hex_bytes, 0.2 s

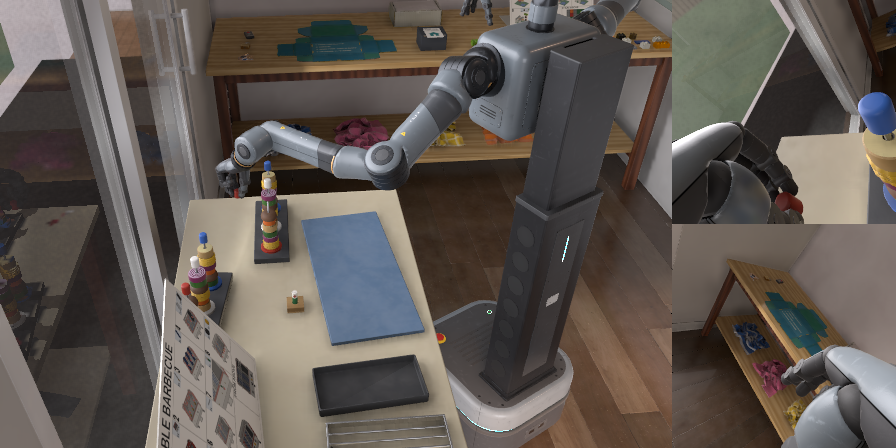R 458 728 2117, 0 100 0, -54 0 84, 96, tips 17 -13 122, 29 106 123, 6 107 125, -18 107 121. L -283 996 1496, -1 100 0, 74 1 -68, 11, tips 17 -33 123, 25 -61 125, 6 -59 125, -13 -40 58. Base. Camera 1121, -1 60 80, 100 1 0

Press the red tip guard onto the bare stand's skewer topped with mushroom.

8008008008008008000008008008008008008008008008008008008007BB9CD69E7F38036F9FFF8008008008008008008008008007FF7F37FB800800800
